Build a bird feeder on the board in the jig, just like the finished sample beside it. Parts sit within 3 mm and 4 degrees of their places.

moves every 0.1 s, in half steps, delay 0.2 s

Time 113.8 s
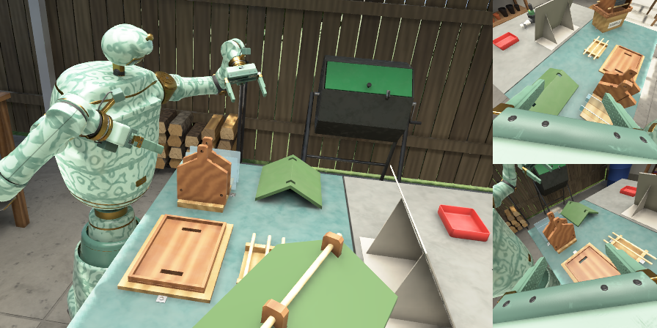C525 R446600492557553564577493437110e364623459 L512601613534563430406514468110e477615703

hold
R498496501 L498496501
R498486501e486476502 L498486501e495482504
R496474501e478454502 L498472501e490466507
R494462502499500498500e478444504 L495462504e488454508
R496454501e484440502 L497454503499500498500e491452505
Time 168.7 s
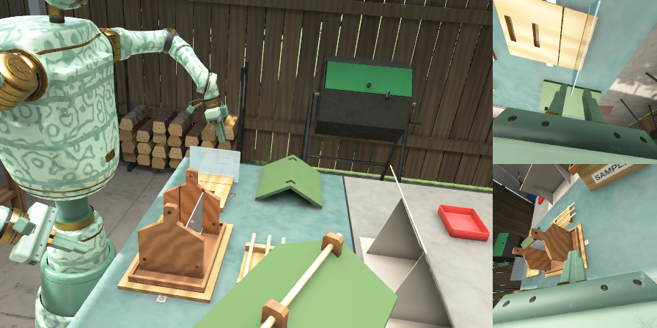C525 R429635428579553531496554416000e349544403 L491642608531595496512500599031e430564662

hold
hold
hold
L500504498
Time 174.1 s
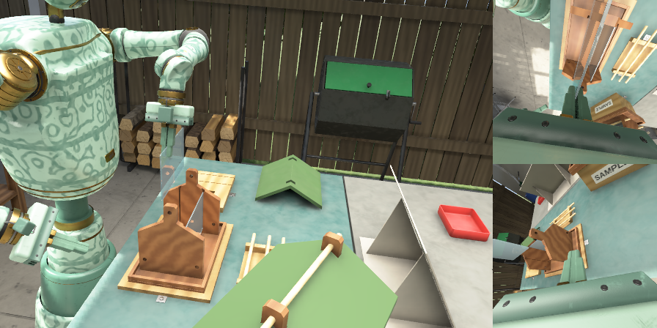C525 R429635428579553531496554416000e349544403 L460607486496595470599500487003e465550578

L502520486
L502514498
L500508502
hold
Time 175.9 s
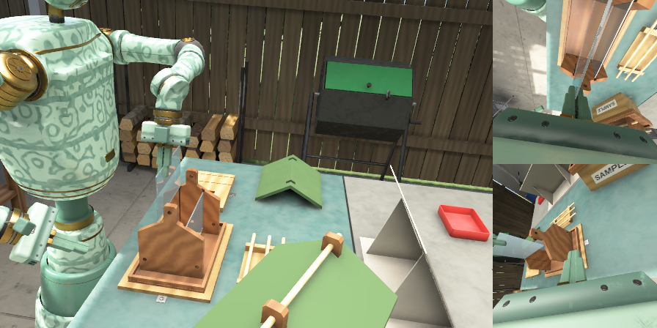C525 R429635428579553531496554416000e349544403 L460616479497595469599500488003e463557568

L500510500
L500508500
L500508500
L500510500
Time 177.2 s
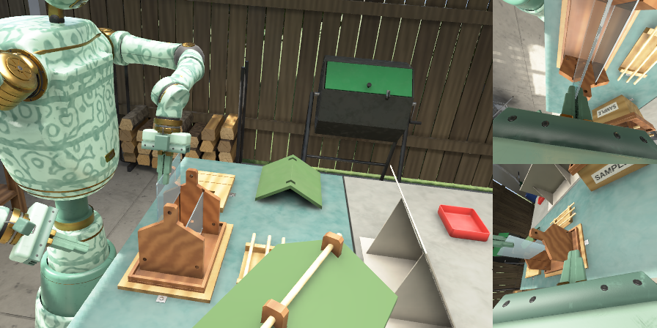C525 R429635428579553531496554416000e349544403 L460622479497595469599500488003e463561568

L500546500e498522498
L500550500
L500550502
L500548502
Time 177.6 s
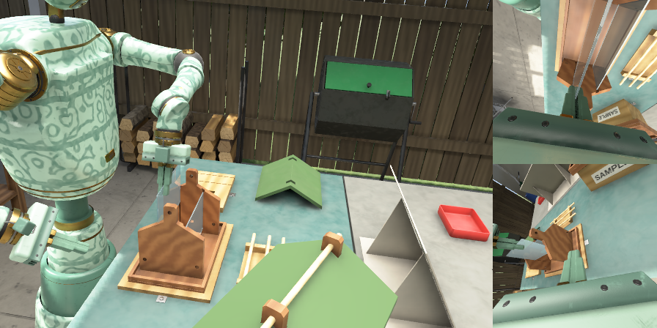C525 R429635428579553531496554416000e349544403 L460631479497595469599500488003e462566567

L500548500
L500548500
L500542502
L500532502
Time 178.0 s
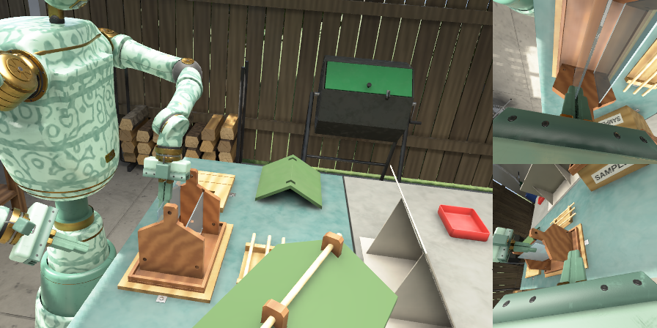C525 R429635428579553531496554416000e349544403 L460642479497595469599500488003e461573566

L500522500
L500516500
L500510500
L500506502
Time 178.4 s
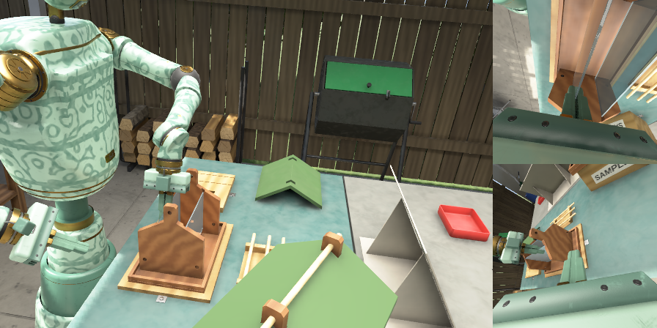C525 R429635428579553531496554416000e349544403 L460650479497595469599499488003e460578566

hold
hold
L500500500500500500528
hold
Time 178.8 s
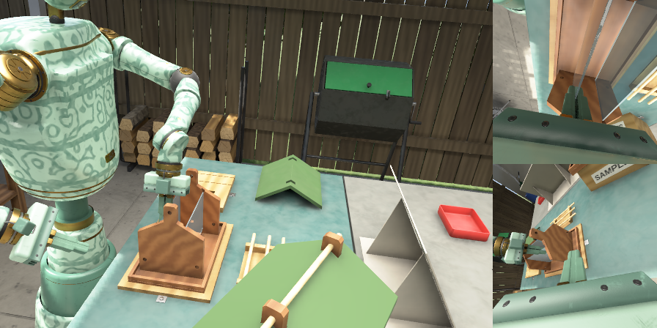C525 R429635428579553531496554416000e349544403 L460651479497595469599499488003e460579566

hold
hold
hold
hold
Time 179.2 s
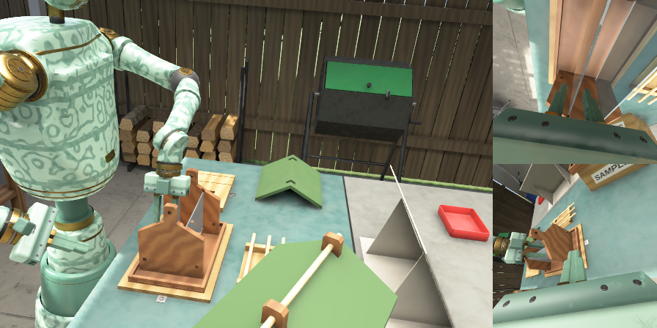C525 R429635428579553531496554416000e349544403 L460651479497595469599499488031e460579565

L500494502
L500484502
L500468500
L500454500
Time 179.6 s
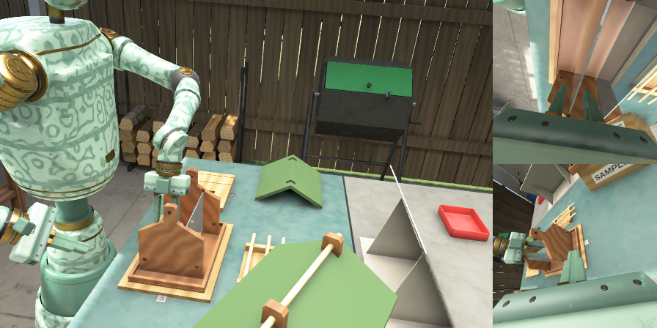C525 R429635428579553531496554416000e349544403 L460651479497595469599499488031e460579566

L498442500
L500432500
L500424502
L500418504e506442504
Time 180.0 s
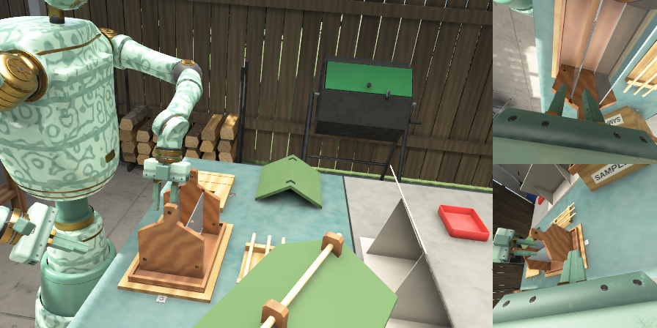C525 R429635428579553531496554416000e349544403 L460640479497595469599499488031e461573567

L508422512498498500500
L518430526496496500500
L531450548492494500500
L547470569488492502500
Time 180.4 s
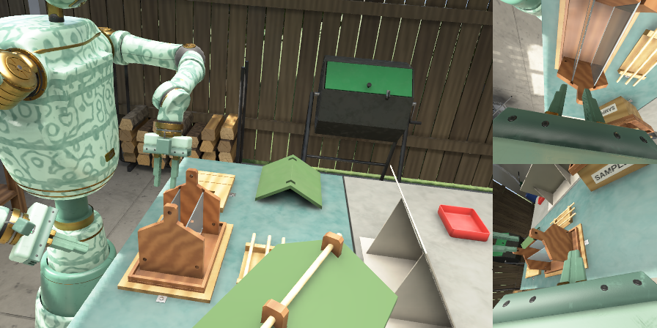C525 R428635428579553531496554416000e349543403 L461622481498595468599499489031e463561569

L555484581486492502500
L555490585486490500500
L555492587486490500500
L557490585486490502500
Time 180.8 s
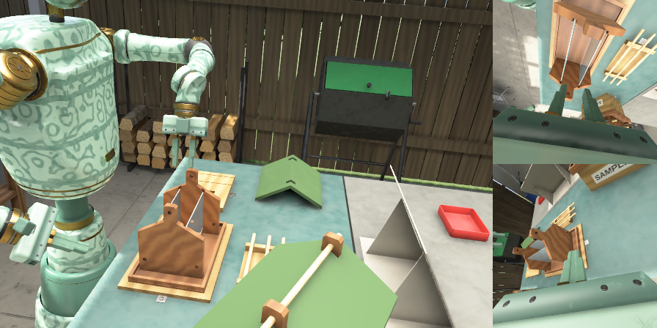C525 R429635428579553531496554416000e349544403 L472616496500591459600498495031e467559588

L557492585486488502500
L557492585486488500500
L557492585486490500500
L557490583486490502500
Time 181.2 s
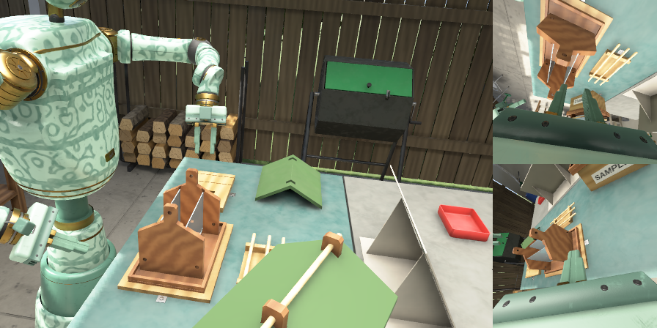C525 R429635428579553531496554416000e349544403 L484614515504586449600498504031e466563611

L553492579488490502500
L547492571490492500500
L533496550492494500500
L518498528496496500500
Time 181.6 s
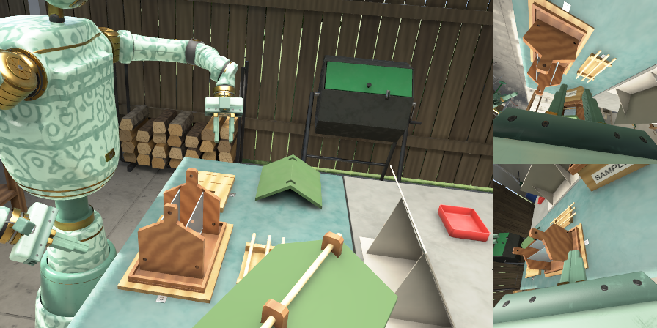C525 R429635428579553531496554416000e349544403 L496612534507581441599500512031e460567629

L508498510498498500500
hold
L500500500
hold
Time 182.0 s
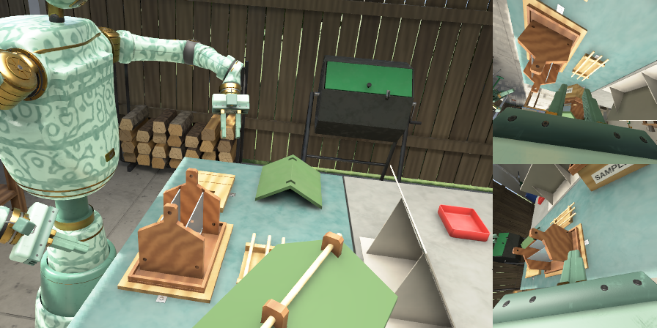C525 R429635428579553531496554416000e349544403 L500612539509579439599500514031e456568634

hold
B502503495
B507512482
B513524465
B519533451
B522538443
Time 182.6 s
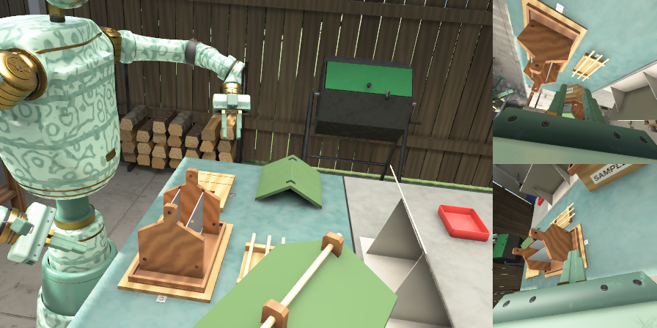C525 R427635428580553529494554416000e347544405 L501611537507579439599500512031e461569634

B523538442
B520534449
B515526462
B508515478
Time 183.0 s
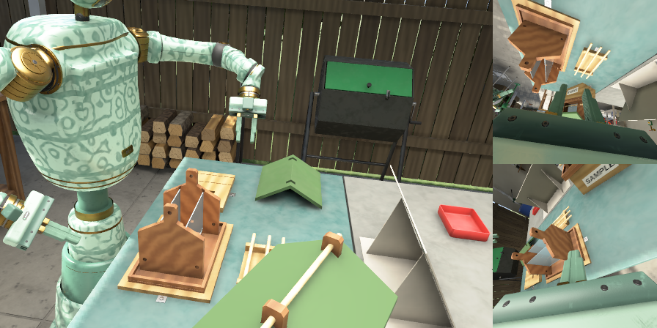C525 R421635436583553515481554418000e338544425 L512612532497579438600500495031e487569633

hold
hold
hold
hold
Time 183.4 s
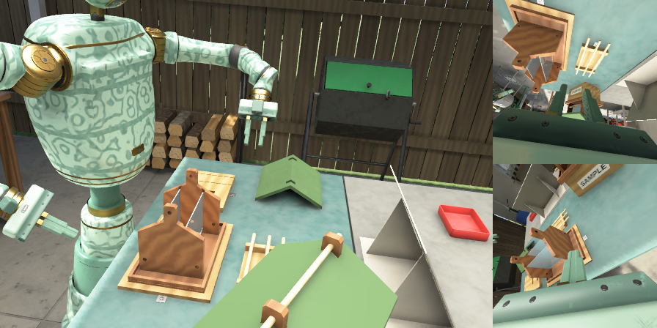C525 R419635439584553509474554420000e334544435 L516612528492579439599500488031e499569631

hold
hold
hold
hold
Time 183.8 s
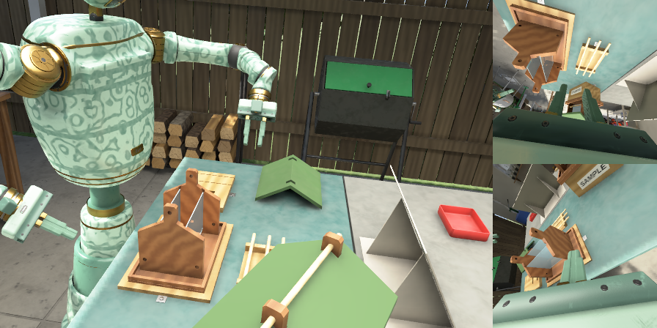C525 R419635439584553509475554420000e335544435 L516612528492579439599500488031e499569631

hold
hold
R500504500 L500504500e500512500
R500516500e500518500 L500516500e500534500
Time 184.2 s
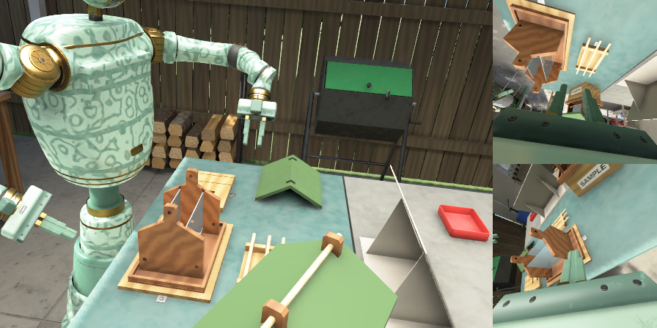C525 R418635439584553509475554420000e335544435 L516612528493579439599500488031e499569631

R500532500e500532500 L500534500e500556500
R500546500e502544500 L500546500e502566500
R500552500e503550497 L500552500e502568500
R500544500e504542499 L500544500e504558499
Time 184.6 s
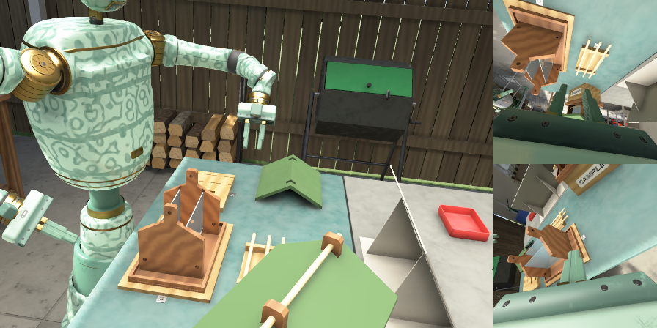C525 R418639439584553509475554420000e335547435 L516616528493579439599500488031e498575631

R498542500e504540499 L500542500e504556499
R499540502e502538501 L500540500e504552499
R500538500e502538501 L500538500e504550501
R500538500e500538502 L500538502e504550501
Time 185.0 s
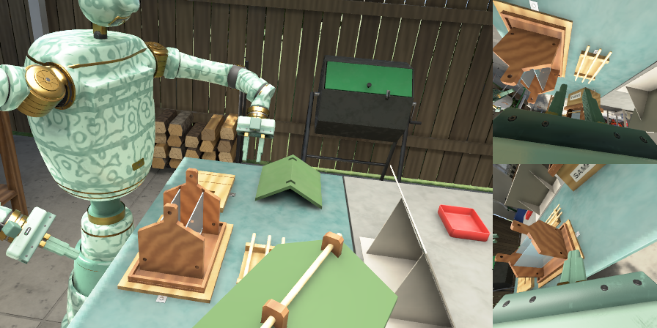C525 R418650439584553509475554420000e336558434 L516627528492579439599500488031e499589630

R500534500e499534504 L498534500e504548501
R498522500e498524509 L498520500e506540500
Re496510507 Le504522499
L498498500
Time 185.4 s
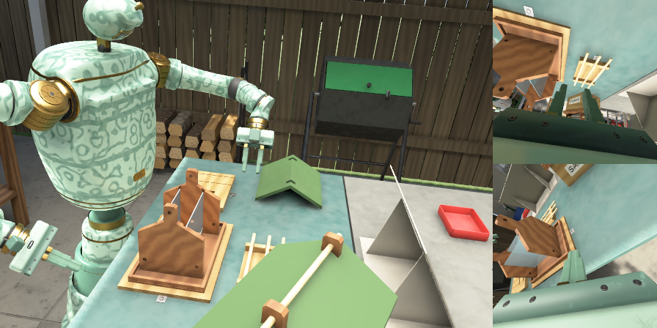C525 R418658439584553509475554420000e336566435 L516635528492579439599500488031e500600631

hold
R500500500
hold
L502504500
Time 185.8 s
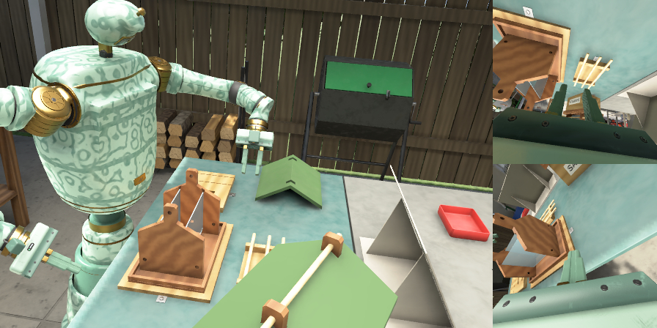C525 R418659439584553509475554420000e335567436 L515636528493579439599500488031e501603630

L506512500497500497500
L514524499494500493500
L526544498491500488500
L538564495486502485500
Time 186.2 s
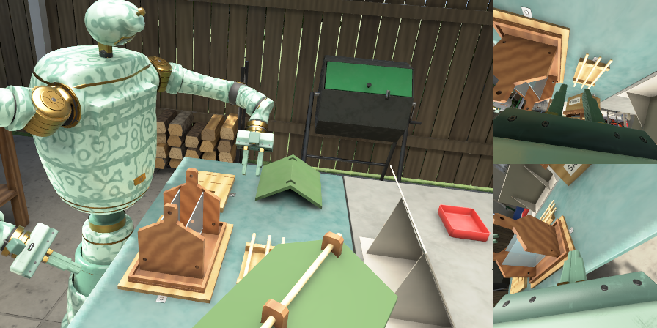C525 R418659439584553509475554420000e335567436 L516637528493578438599499488031e500604631

L546580495483502482500
L548586492482500480500
L547584488483500482500
L538578480486500485500
